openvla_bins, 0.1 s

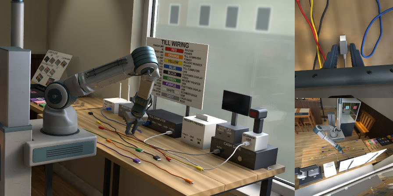R -88 172 2067, -31 77 56, 85 -4 52, 25. Base. Camera 1410, 7 -98 -19

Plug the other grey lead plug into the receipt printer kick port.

128 128 128 128 128 128 0 128 128 128
